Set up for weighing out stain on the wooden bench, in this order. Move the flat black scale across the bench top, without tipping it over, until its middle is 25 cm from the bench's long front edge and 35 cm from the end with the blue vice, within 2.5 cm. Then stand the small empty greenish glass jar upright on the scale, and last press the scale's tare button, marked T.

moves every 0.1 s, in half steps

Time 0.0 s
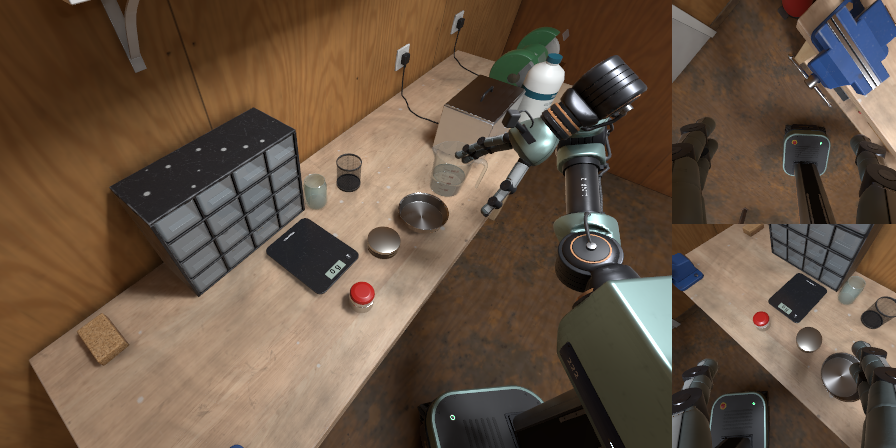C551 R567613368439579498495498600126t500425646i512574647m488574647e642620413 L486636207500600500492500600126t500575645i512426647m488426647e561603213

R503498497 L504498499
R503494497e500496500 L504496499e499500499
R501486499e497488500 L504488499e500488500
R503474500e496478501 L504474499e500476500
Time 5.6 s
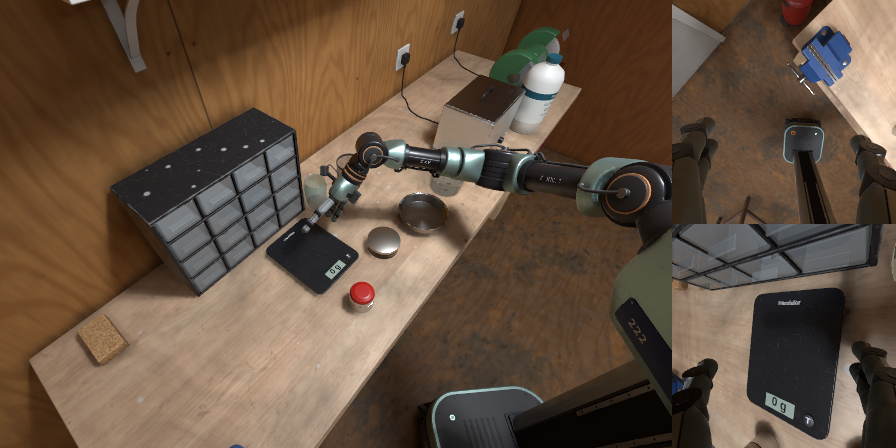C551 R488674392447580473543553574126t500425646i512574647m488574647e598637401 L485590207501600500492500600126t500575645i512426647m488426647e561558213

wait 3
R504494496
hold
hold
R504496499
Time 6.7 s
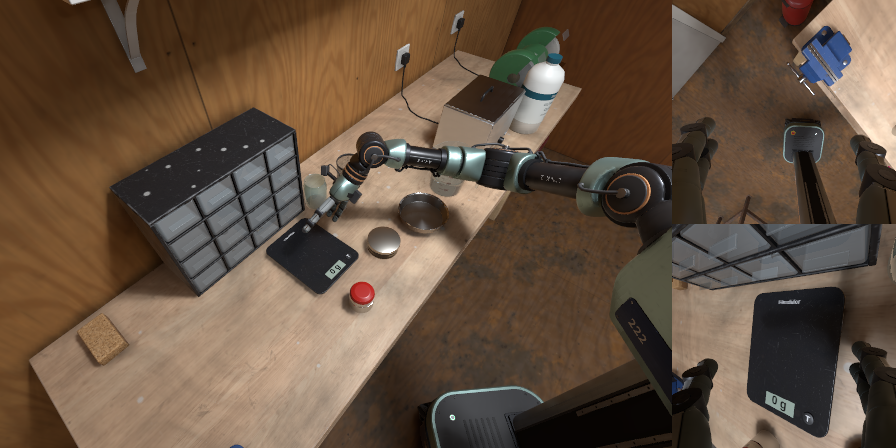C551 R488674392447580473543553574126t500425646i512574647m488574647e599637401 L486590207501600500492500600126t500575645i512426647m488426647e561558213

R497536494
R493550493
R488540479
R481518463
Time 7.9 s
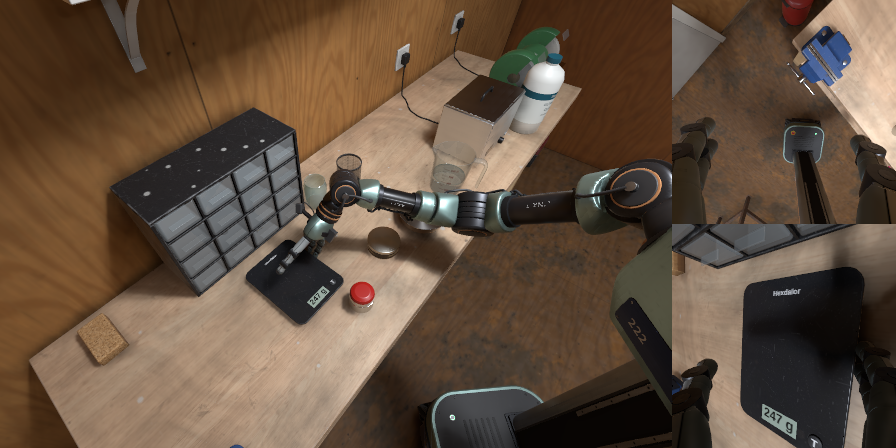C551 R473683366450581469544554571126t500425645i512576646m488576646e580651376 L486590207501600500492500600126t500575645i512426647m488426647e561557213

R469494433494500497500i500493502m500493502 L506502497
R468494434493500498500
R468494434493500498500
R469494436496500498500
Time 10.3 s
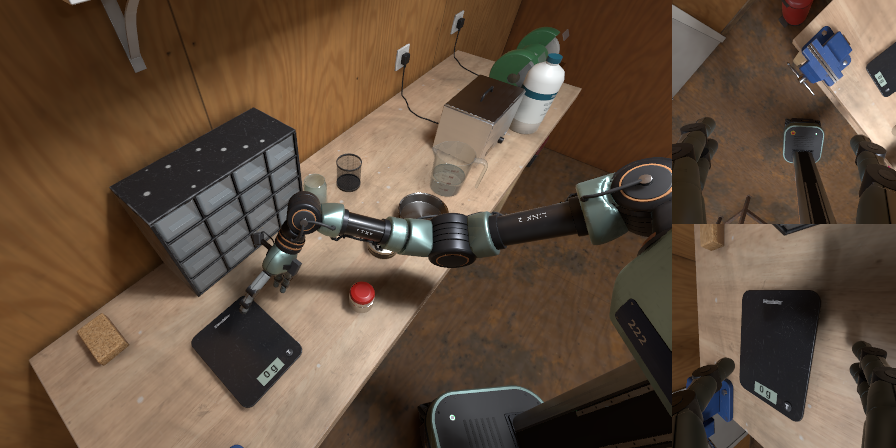C551 R457673339455581463540556573114t500443646i512574647m488574647e562644355 L485590206501600500492500600126t500575645i512426647m488426647e561558213

R543478591521480510500t500503500
R545478590520482512500
R546476592521482513500m500499500
R545476590524482513500t500499501i500493502m500493502
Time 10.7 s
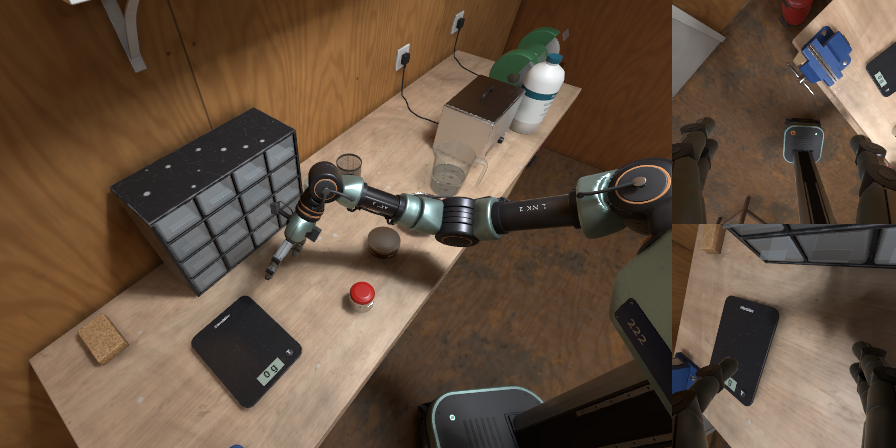C551 R466669359452582469525546585111t500445646i512574647m488573647e570646370 L485590207501600500492500600126t500575645i512426647m488426647e561558213

R543476591524482513500t500494500i500495500m500495500
R542478590524484513500t500501499i500489499m500489499
R545480593525486512500t500503499i500491499m500491499
R543482591527486510500i500490499m500490499
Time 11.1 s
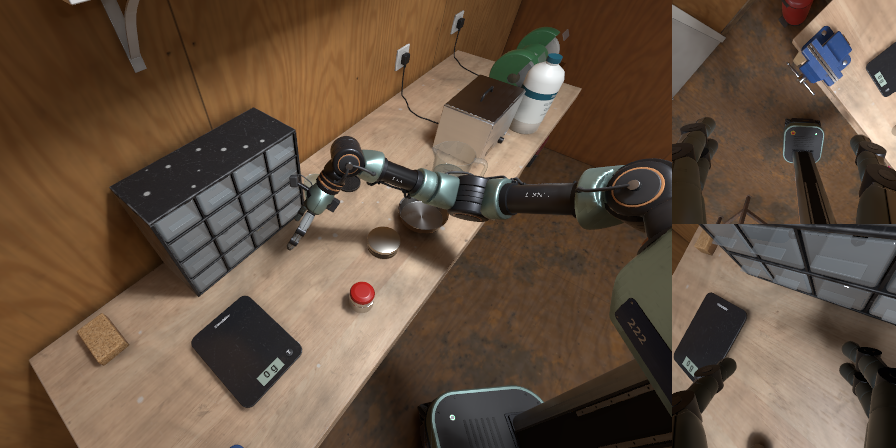C551 R475665379448582479510531595100t500445646i512562647m488562647e581643386 L485590207501600500492500600126t500575645i512426647m488426647e561558213

R542484590528484509500t500501500i500493500m500494500
R540488591530482508500t500505501i500492501m500491501
R539490593530482508500t500496500i500497500m500496500
R536494596528482506500t500498500i500497500m500497500
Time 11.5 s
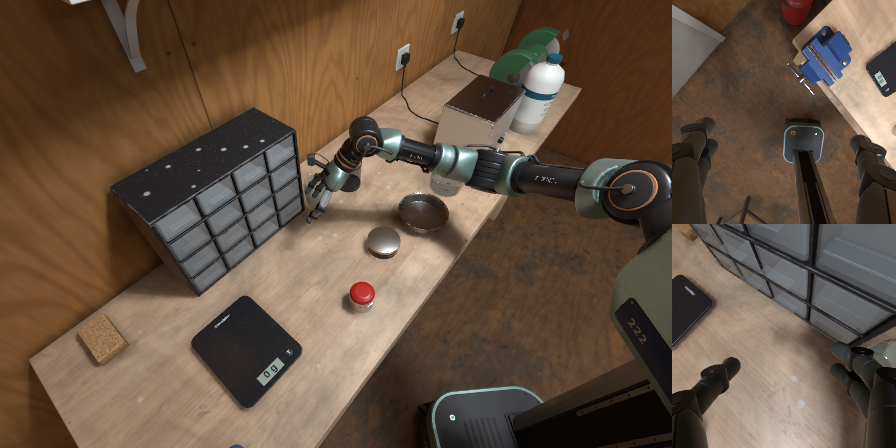C551 R483662400444582490496510599089t500447646i512554647m488553647e593635400 L485590207501600500492500600126t500575645i512426647m488426647e561558213

R532498597528482506500t500498500i500499500m500499500
R529502600527480508500t500513500i500490500m500489500
R526508594525480506500t500501500i500501500m500500499
R526512591522482506500t500499499i500501499
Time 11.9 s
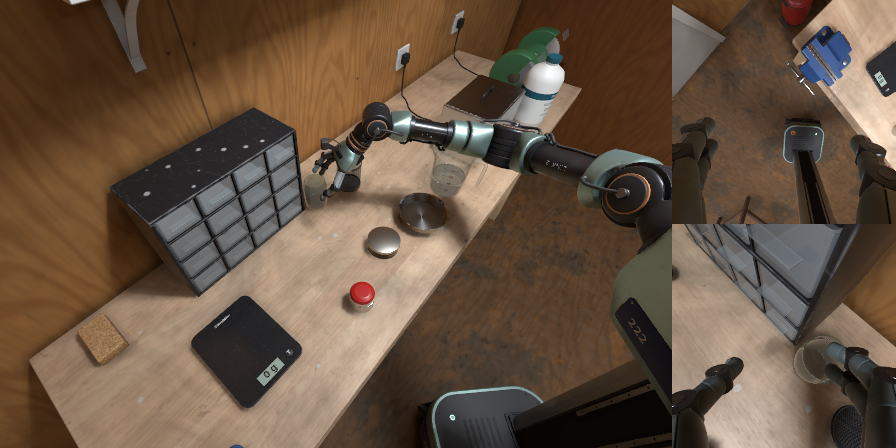C551 R489663421441581498482490598079t500452646i512549647m488547647e602624409 L486590207501600500492500600126t500575645i512426647m488426647e561558213

R524514583520484506500m500505500
R518510563515490505500
R513506540511494503500
R508502520
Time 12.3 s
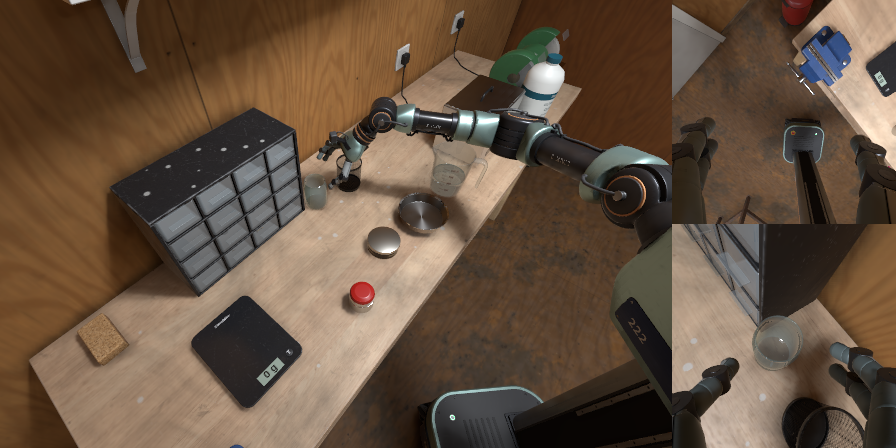C551 R492666435439579502474478594088t500447645i512552646m488552647e605620412 L486590207501600500492500600126t500575645i512426647m488426647e561558213

hold
hold
hold
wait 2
R504498496
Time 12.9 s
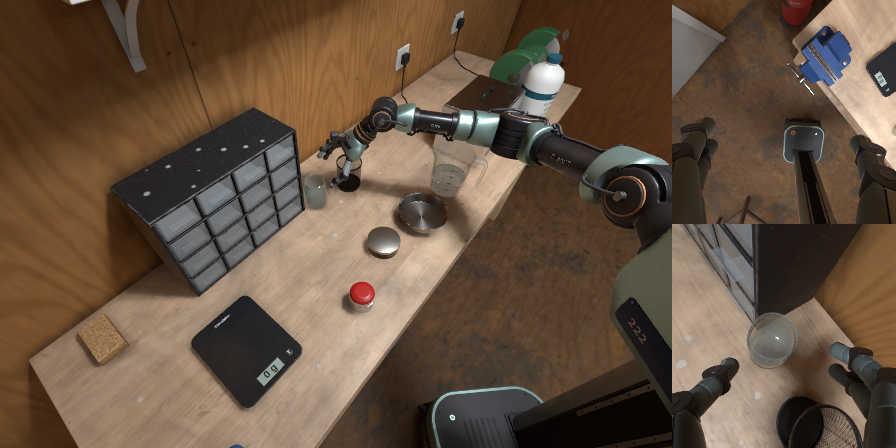C551 R493667436439579502474477594088t500447645i512552646m488552647e605620412 L486590207501600500492500600126t500575645i512426647m488426647e561558213

hold
R504496496
hold
hold
R500508497
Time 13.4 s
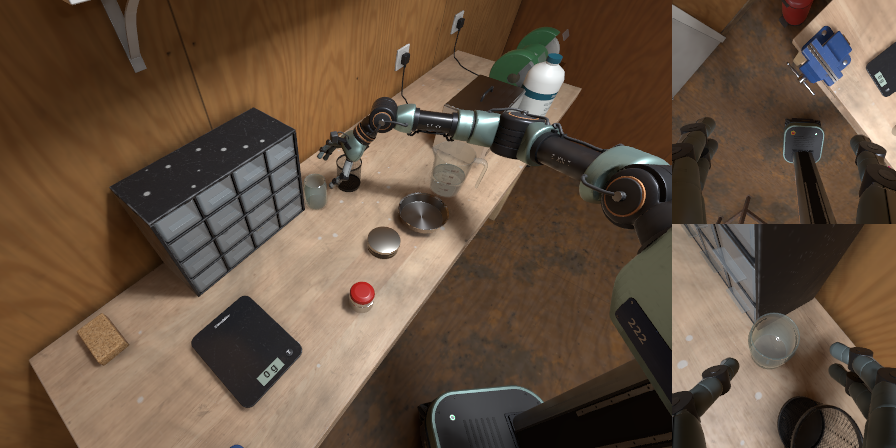C551 R493667436439579502474477594088t500447645i512552646m488552647e605619412 L486590207501600500492500600126t500575645i512426647m488426647e561558213

R493520493t500502500i500498500m500498500
R485534487
R479542487
R473548487
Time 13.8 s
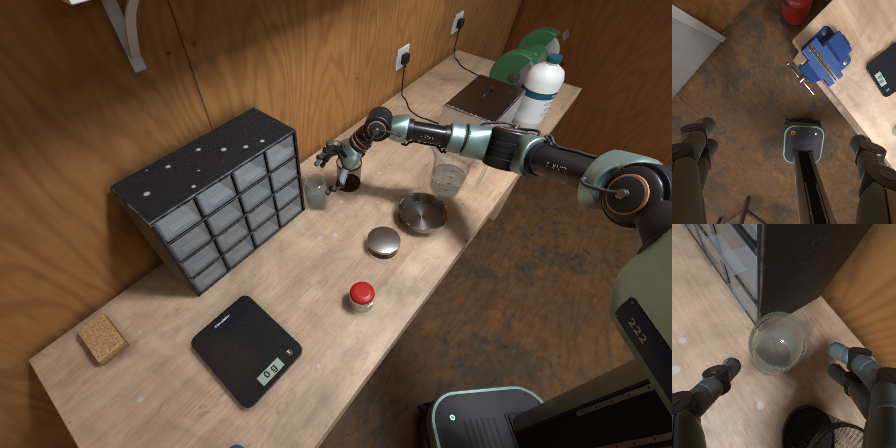C551 R489674434439579502474477594085t500449645i512551646m488551647e601628407 L486590207501600500492500600126t500575645i512426647m488426647e561558213

R472544488t500503500i500495500m500496500
R479532490t500504500i500494500m500495500
R486522491i500494500m500495500
R496510496t500503500i500494500m500495500
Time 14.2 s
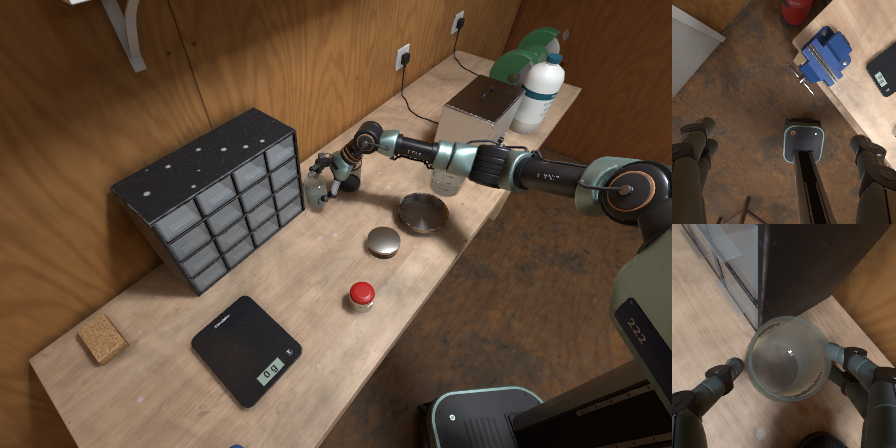C551 R484682433439579502474477594077t500452645i512545646m488547647e594635401 L485590207501600500492500600126t500575645i512426647m488426647e561558213

R500502497i500495500m500495500
Rt500502500i500499500m500495500
Rt500503500m500495500
Rt500504500i500501500m500495500
Rt500505500m500495500
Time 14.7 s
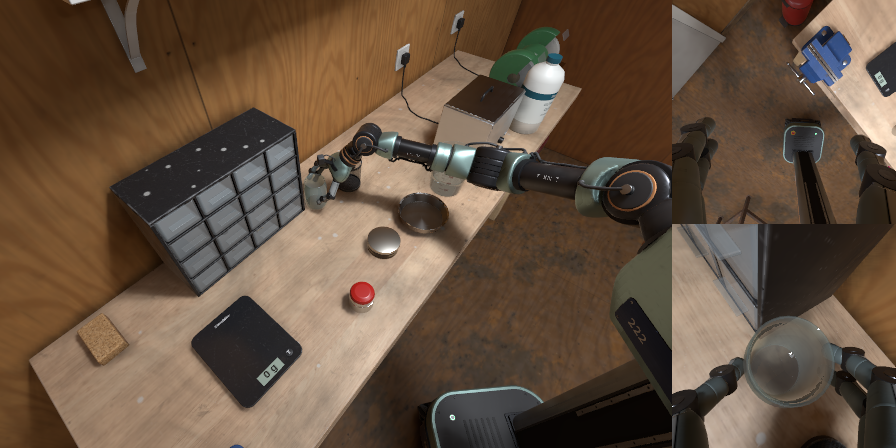C551 R483683432439579502474477594070t500456645i512544646m488540647e593635400 L485590207501600500492500600126t500575645i512426647m488426647e561558213

Rt500503500i500497500m500498500
Rt500509500i500492500m500493499
Rt500516498i500486499m500487498
Rt500518498i500486499m500485498
Rt500520497i500485499m500484498
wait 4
R503496500
hold
hold
hold
R507484502
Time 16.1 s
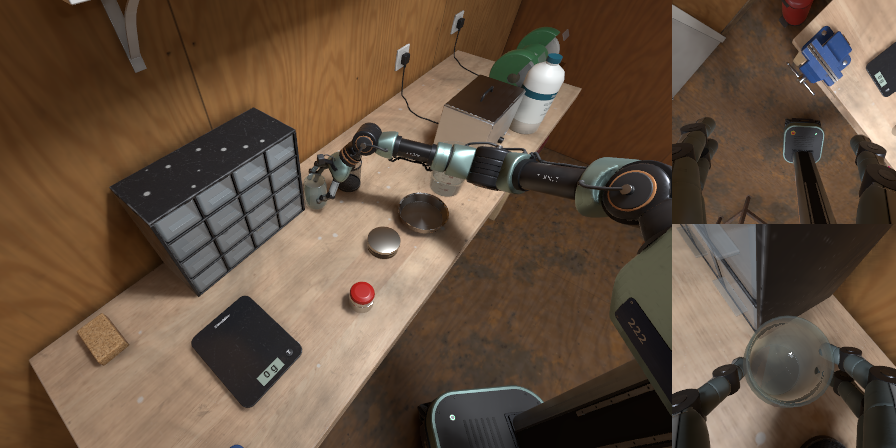C551 R483683433439579502474478594066t500457645i512542647m488538647e593635400 L485590207501600500492500600126t500575645i512426647m488426647e561558213

R513472502501498501500
R523460492501490501500
R534452475501480499500
R538452447500472497500
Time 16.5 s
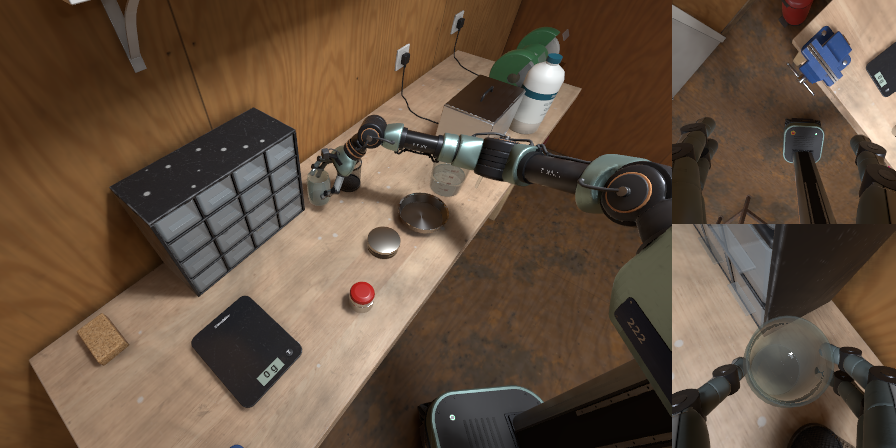C551 R487676431439579498467477592065t500457645i512542647m488538647e599630405 L485590207501600500492500600126t500575645i512426647m488426647e561558213

R531456420500468497500
R516466404499470499500
R498476400499474501500
R484484396499480501500
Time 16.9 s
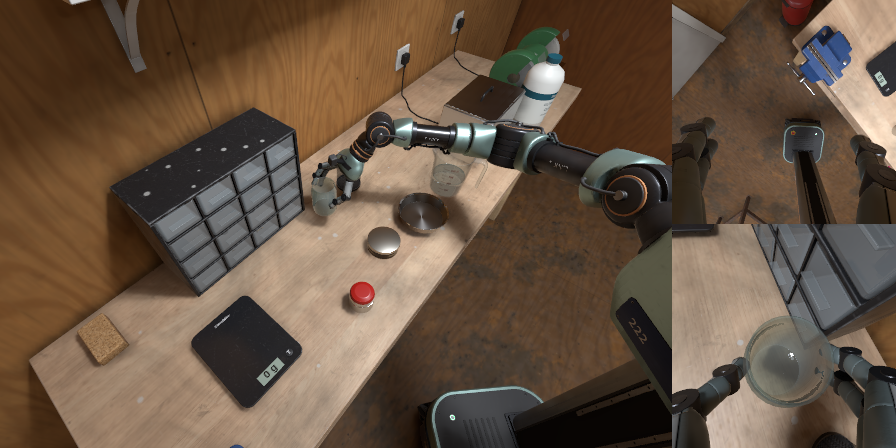C551 R490669412441580486448477583065t500457645i512542647m488538647e604626409 L486590207501600500492500600126t500575645i512426647m488426647e561558213

R475486399499484501500
R470490399497486503500
R465492403498488504500
R460494403500488503500
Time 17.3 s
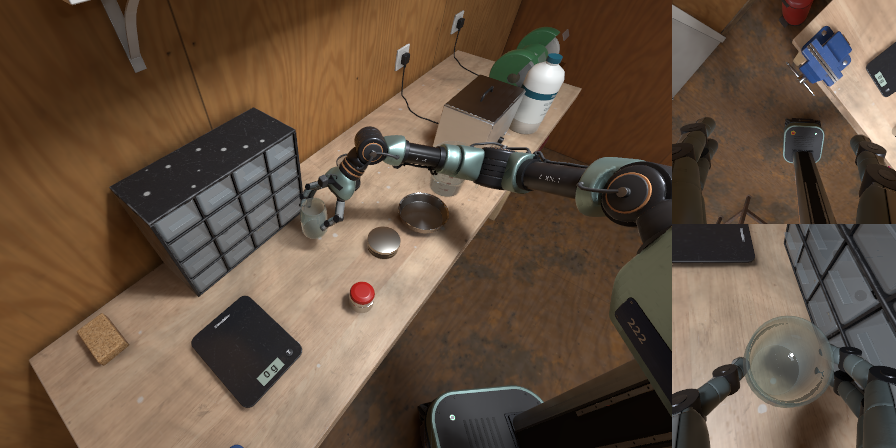C551 R483668391442579478440477577065t500457645i512542647m488538647e596638400 L485590207501600500492500600126t500575645i512426647m488426647e560558213

R458494404500488500500
R455496404501488499500
R454498406501486499500
R451498408500486500500
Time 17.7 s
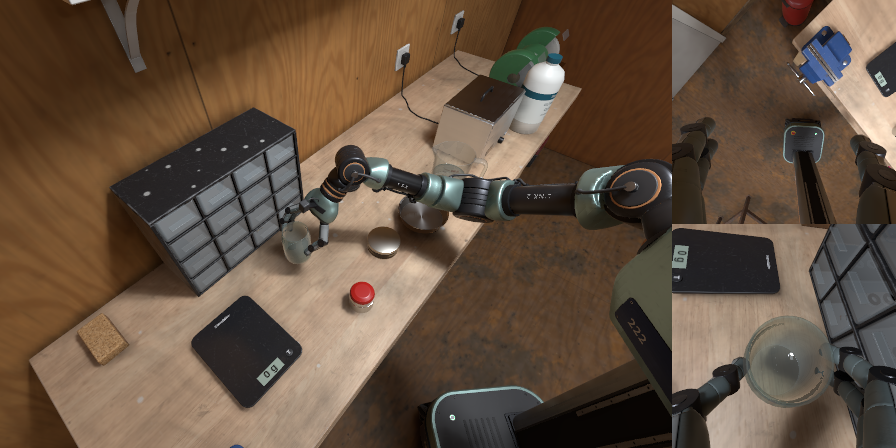C551 R473668371445579473433477571065t500457645i512542647m488538647e581647382 L485590207501600500492500600126t500575645i512426647m488426647e561558213

R451500411500488500500
R450500410500488500500
R448502408501488499500
R448504408500490500500
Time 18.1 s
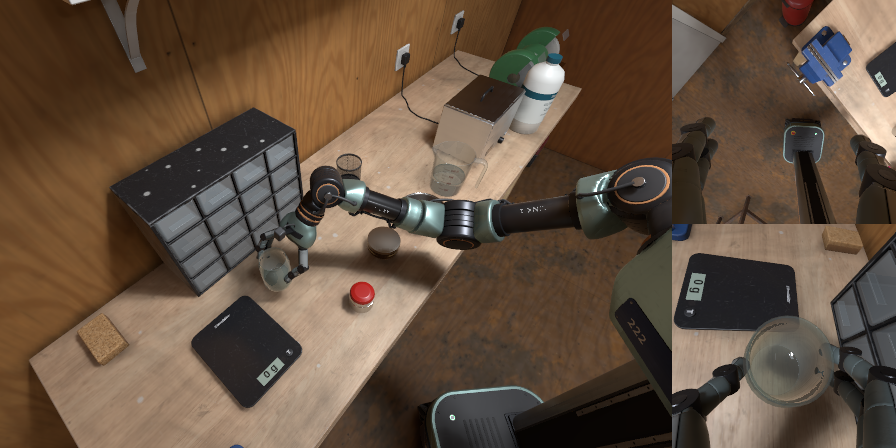C551 R462669351448580468426478564065t500457645i512542647m488538647e568647364 L485590207501600500492500600126t500575645i512426647m488426647e561558213

R451506411499492501500
R451506408500494503500
R453506410501494501500
R459506417
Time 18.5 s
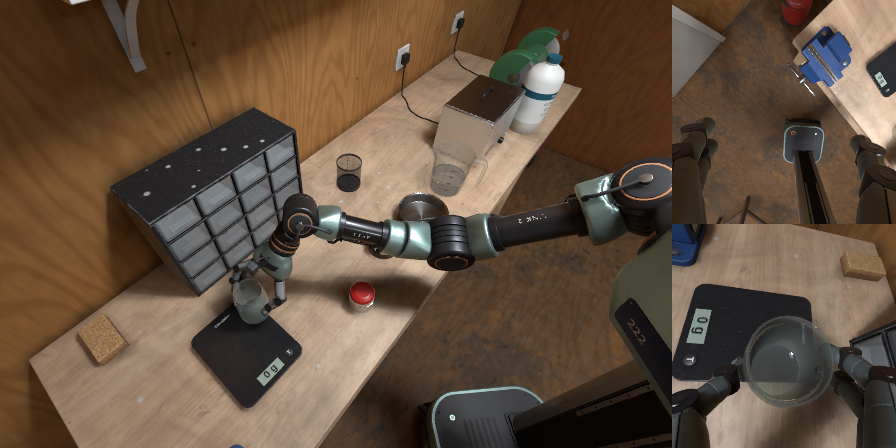C551 R450671332450579465423478560065t500457645i512542647m488538647e558641349 L485590207501600500492500600126t500575645i512426647m488426647e561558213

R466504424500498503500
R479502446
R489500469
R497498486
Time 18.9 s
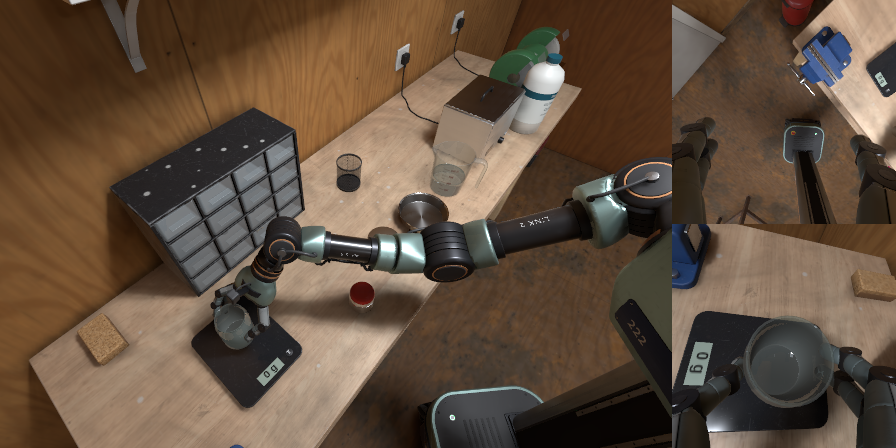C551 R444673320450579465423477559065t500457645i512542647m488538647e553636340 L485590206501600500492500600126t500575645i512426647m488426647e561558213

hold
hold
hold
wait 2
R504496502
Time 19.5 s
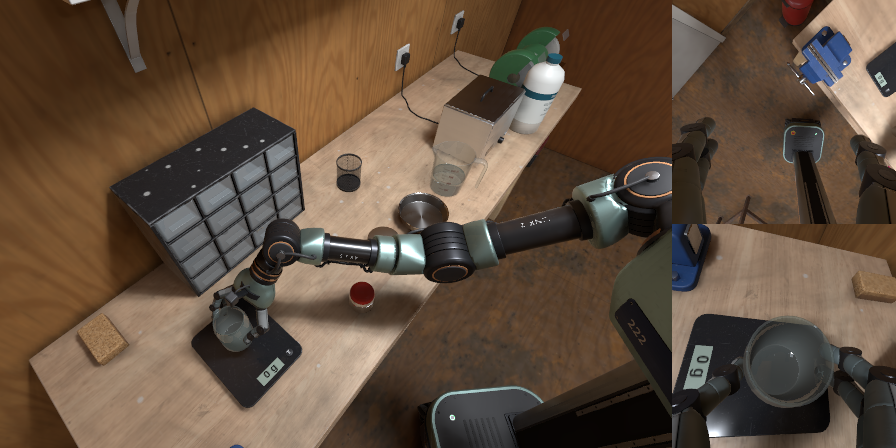C551 R444673319449579465423477559065t500457645i512542647m488538647e553636340 L485590206501600500492500600126t500575645i512426647m488426647e561558213

R503496503
hold
hold
hold
R504504499
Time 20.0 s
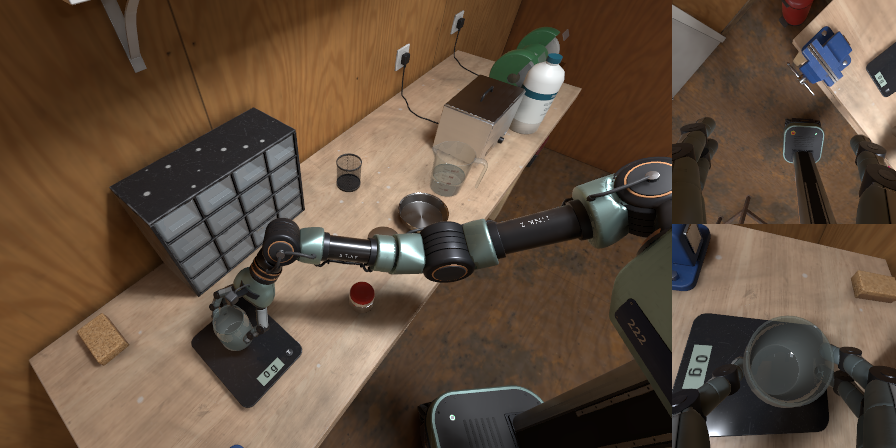C551 R444673320449579465423477559065t500457645i512542647m488538647e553636340 L485590207501600500492500600126t500575645i512426647m488426647e561558213

R504512499
R507518499
R507518499
R504514499
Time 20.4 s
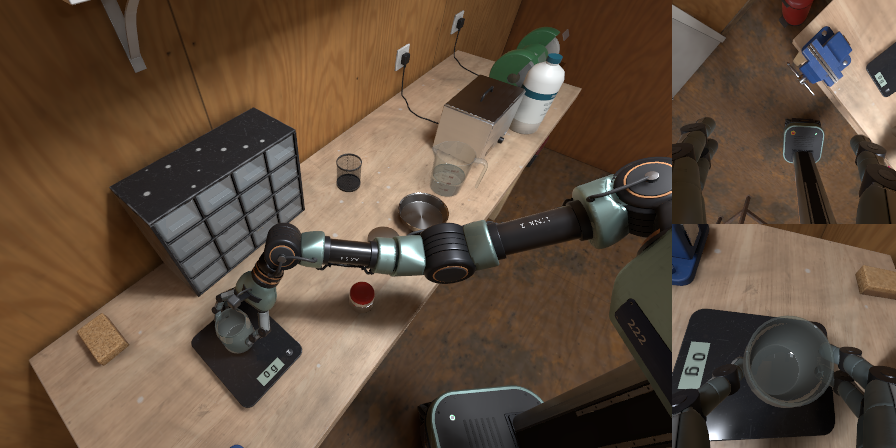C551 R444677319449579465423477559065t500457645i512542647m488538647e554637340 L485590207501600500492500600126t500575645i512426647m488426647e561558213

R503508500
hold
hold
Rt500515498i500489499m500489499
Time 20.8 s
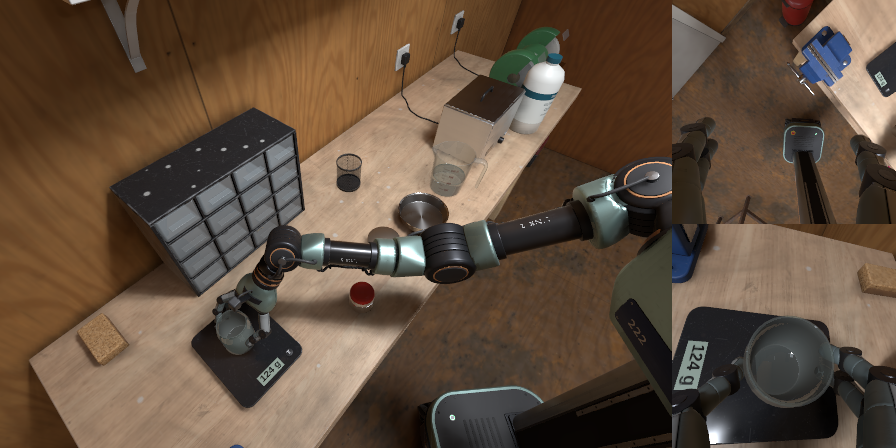C551 R444678319449579465423477559065t500457645i512542647m488538647e554637340 L485590206501600500492500600126t500575645i512426647m488426647e561558213

Rt500505500i500496500m500496500
R503496500t500499500i500501500m500501500
Rt500498500i500502500m500502500
Rt500497500i500503500m500503500
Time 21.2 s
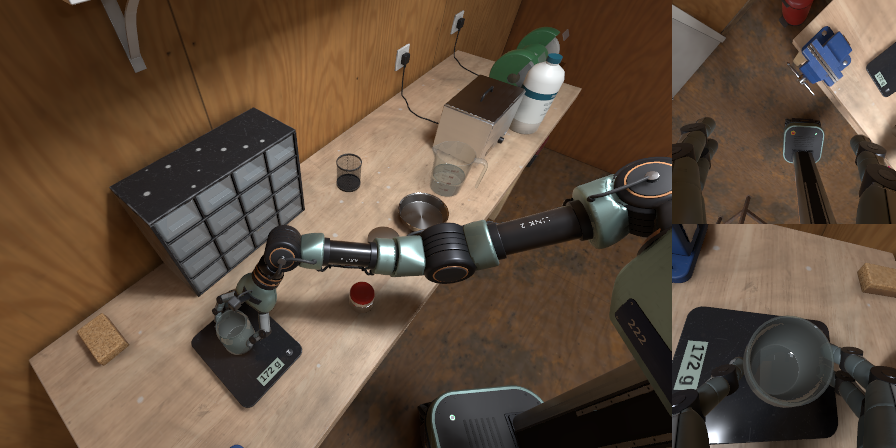C551 R444678319449579465423477559069t500455645i512544647m488540647e554636340 L485590207501600500492500600126t500575645i512426647m488426647e561558213

R506496500t500496500i500504500m500504500
R510496504t500489500i500511500m500514500
R515496513t500487500i500513500m500517500
R525494529
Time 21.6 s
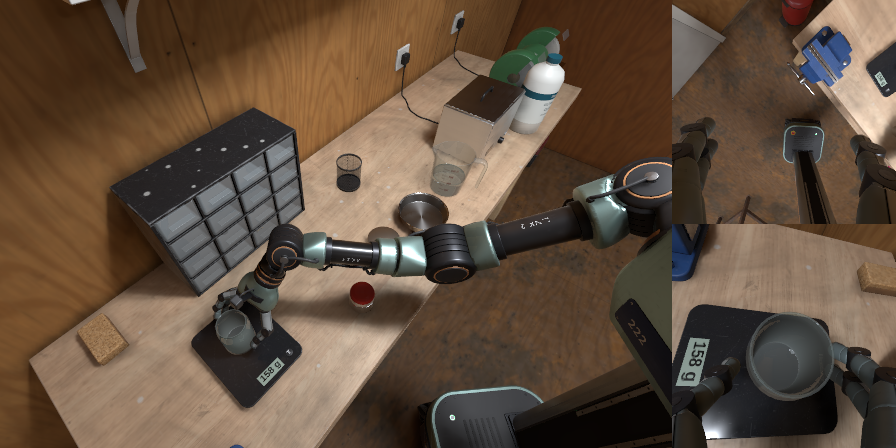C551 R445678321449579465423477559090t500446646i512553647m488552647e555638341 L485590206501600500492500600126t500575645i512426647m488426647e561558213

R532490542
R537490545
R537490545
R529494533
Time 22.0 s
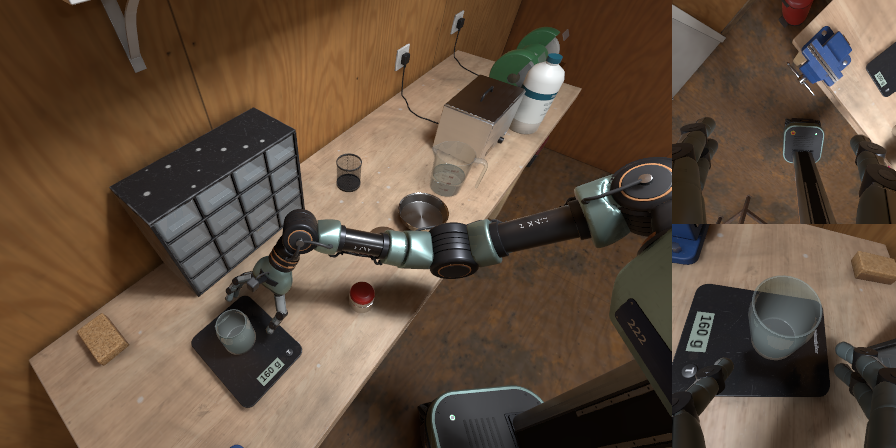C551 R452676330449579465423477559100t500441646i512558647m488558647e561645348 L485590207501600500492500600126t500575645i512426647m488426647e561558213

R518494519
R510496507
hold
hold
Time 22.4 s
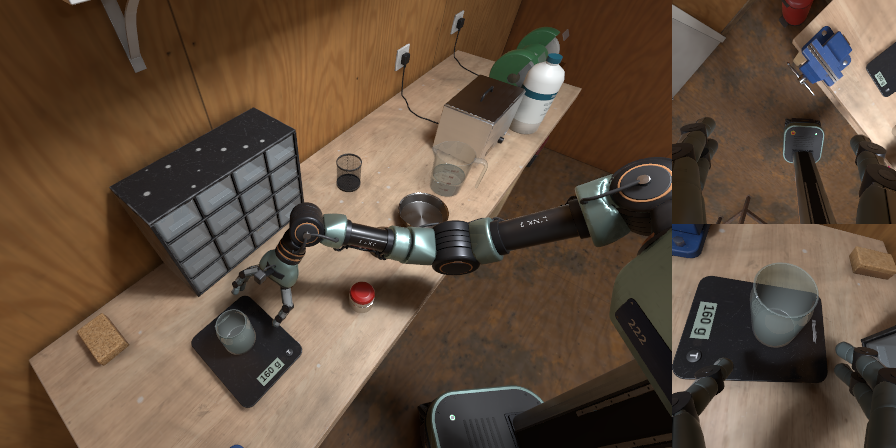C551 R454676332449579465423477559100t500441646i512558647m488558647e562646350 L485590207501600500492500600126t500575645i512426647m488426647e561558213

hold
R511498495499502496500
R524500491496504493500
R541504483492508489500
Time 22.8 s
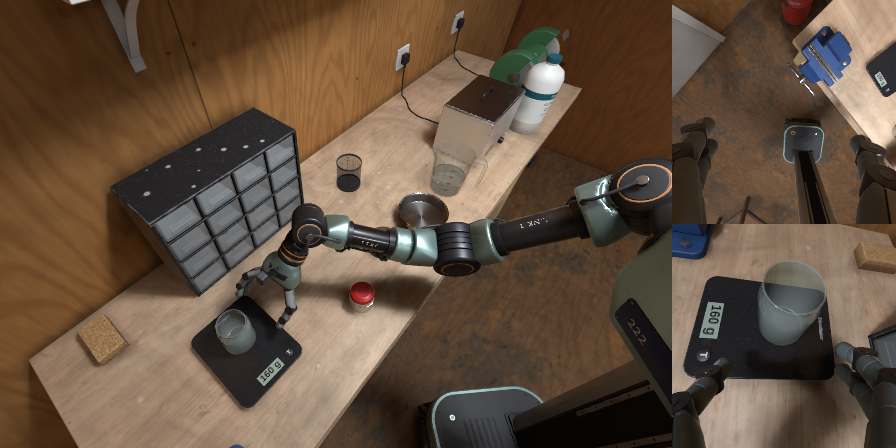C551 R457676331451580464423481561100t500441646i512558647m488558647e563647350 L485590207501600500492500600126t500575645i512426647m488426647e561558213

R556506472490512484500
R567510455485516481500
R566510442481516480500
R560510426481514480500
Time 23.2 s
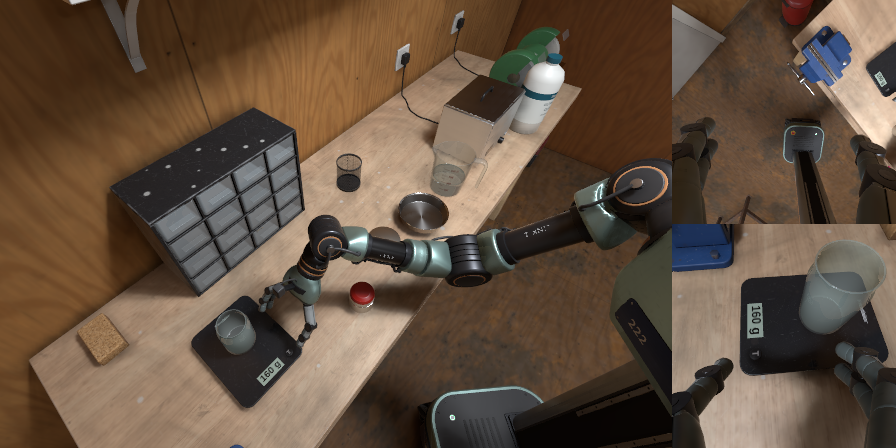C551 R471679321458582460430499571100t500441646i512558647m488558647e570655348 L486590207501600500492500600126t500575645i512426647m488426647e561558213

R547506413482512481500
R537504412485510484500
R532504414486510488500
R523508437489508494500
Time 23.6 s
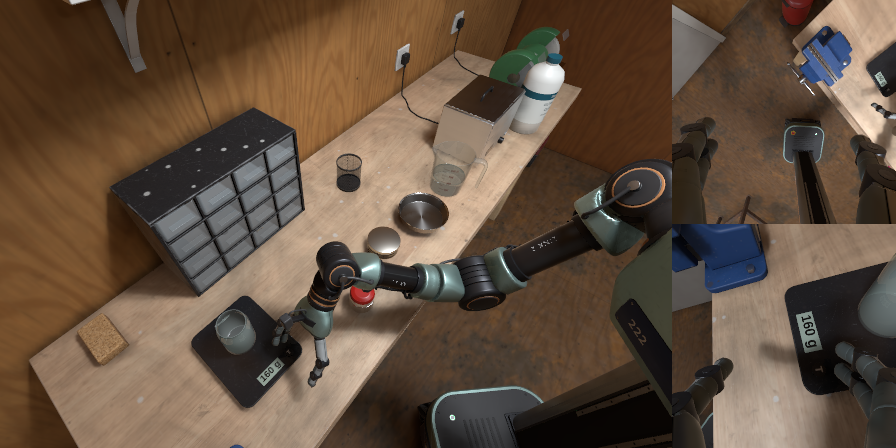C551 R478680302463581454436514576100t500441646i512558647m488558647e574659336 L485590206501600500492500600126t500575645i512426647m488426647e561558213

R516516462493506498500
R509522483
R504522496
R501518501
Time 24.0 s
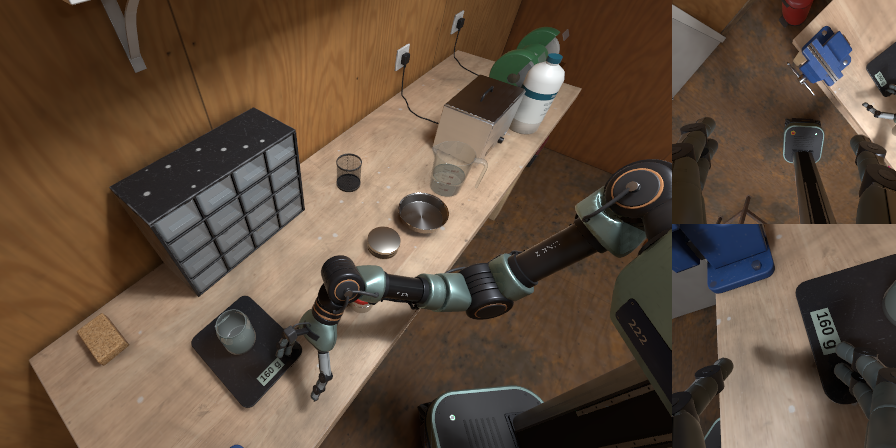C551 R479685299462580453438515577100t500441646i512558647m488558647e577661333 L485590207501600500492500600126t500575645i512426647m488426647e561558213

R501512501
R503506500
hold
hold
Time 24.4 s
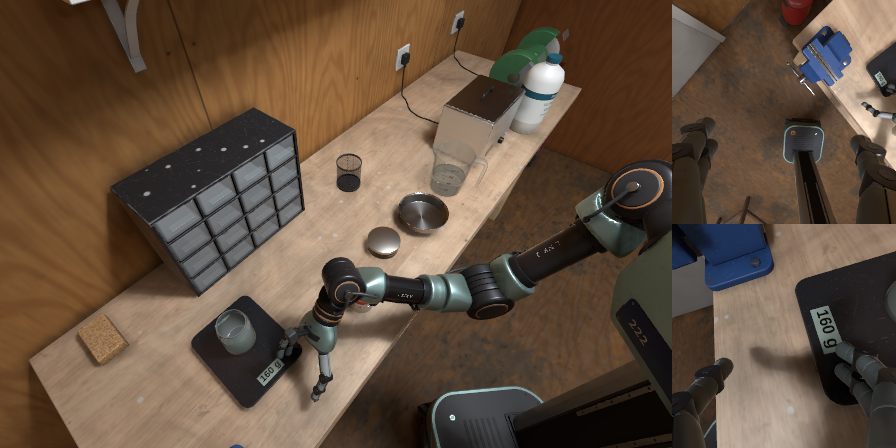C551 R479686299462580453437515577101t500441646i512558647m488558647e578662333 L486590206501600500492500600126t500575645i512426647m488426647e561558213

Rm500499500
R501500501
R501492501
R503480500t500496500i500504500m500504500
R506458503t500487500i500513500m500511500
R508438509t500485500i500515500m500516500
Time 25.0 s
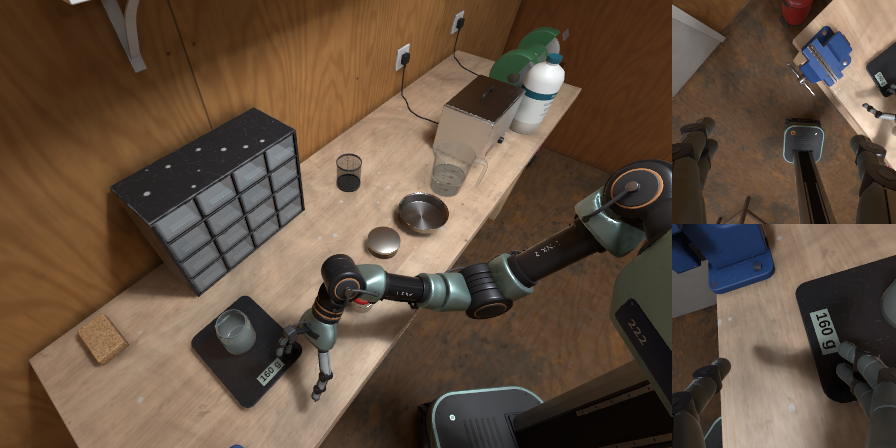C551 R480682299462580453438515577110t500436646i512563647m488563647e577661333 L485590206501600500492500600126t500575645i512426647m488426647e561558213

R517424520m500512500
R523418527m500505500
R525426529
R522436526
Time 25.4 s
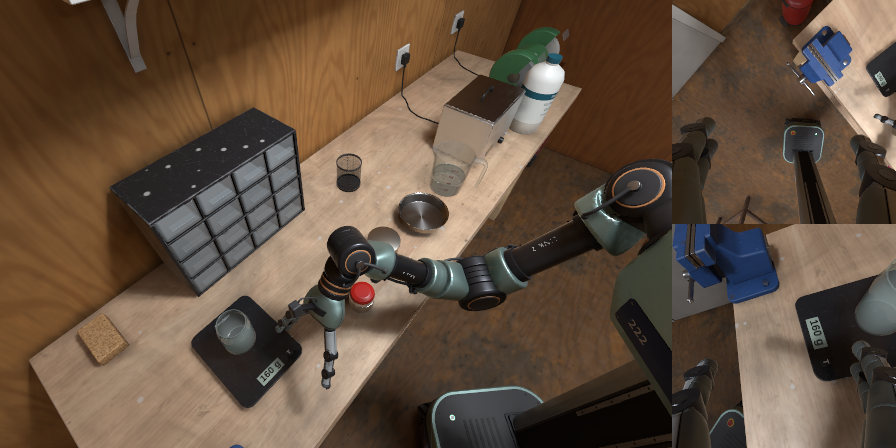C551 R483666304462580453438515577126t500425645i512574647m488574647e575659337 L485590206501600500492500600126t500575645i512426647m488426647e561558213

R515456519
R510472510
R507484504
hold
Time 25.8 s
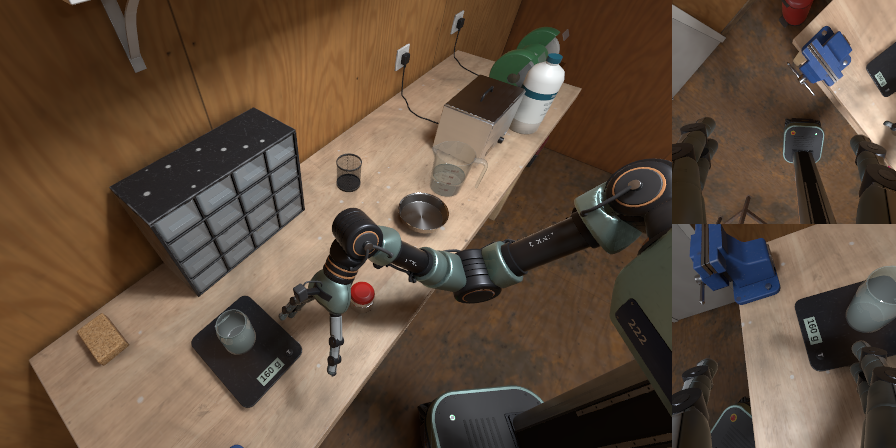C551 R486660307462580453438515577126t500425645i512574647m488574647e573658340 L485590206501600500492500600126t500575645i512426647m488426647e561558213

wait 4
R501500499
hold
hold
hold
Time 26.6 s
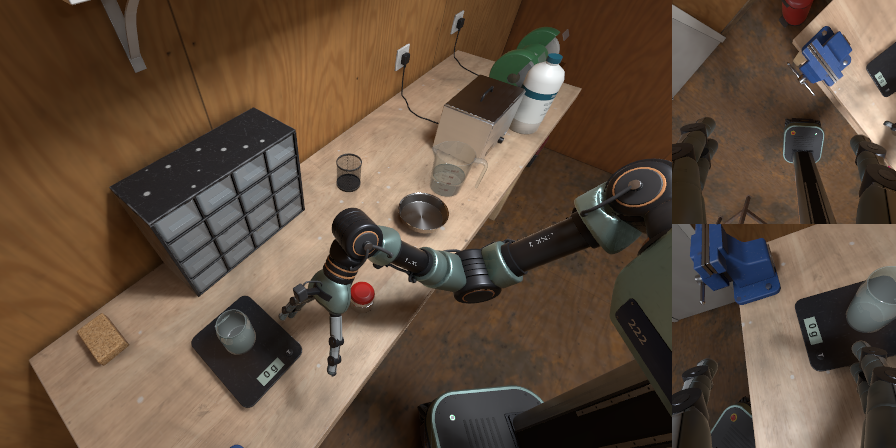C551 R485660307462580453437515577126t500425645i512574647m488574647e573658340 L485590206501600500492500600126t500575645i512426647m488426647e561558213

hold
hold
hold
hold
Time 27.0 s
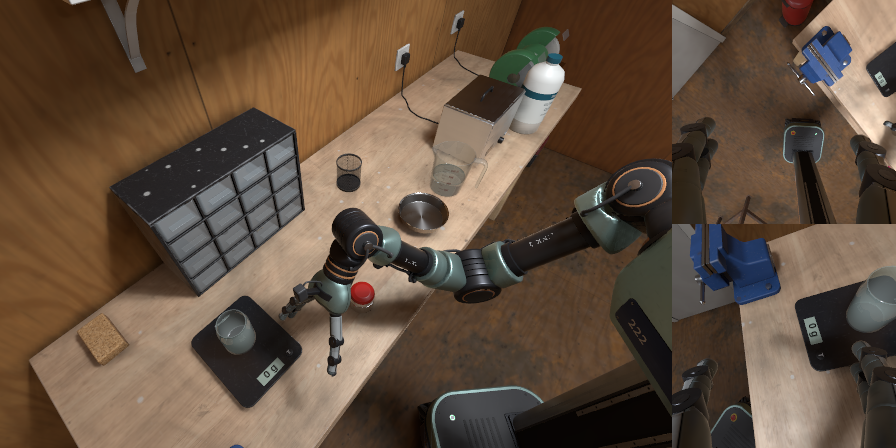C551 R486660307462580453437515577126t500425645i512574647m488574647e573658340 L485590206501600500492500600126t500575645i512426647m488426647e561558213

hold
hold
hold
hold
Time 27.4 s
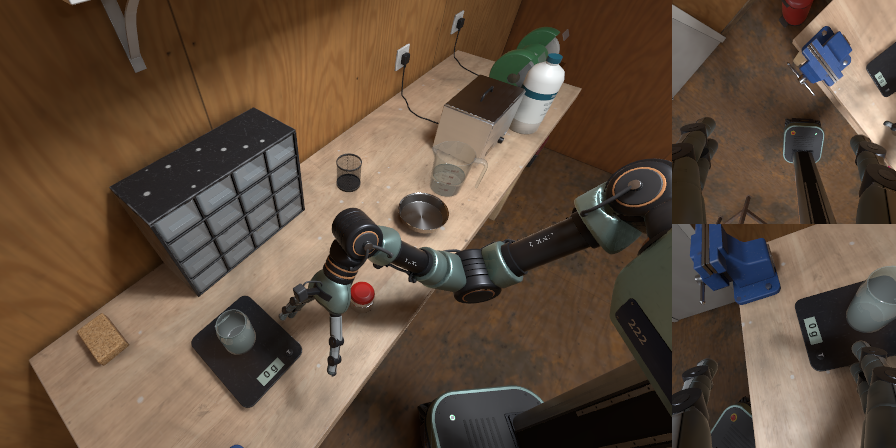C551 R486660307462580453437515577126t500425645i512574647m488574647e573658340 L485590206501600500492500600126t500575645i512426647m488426647e561558213

done
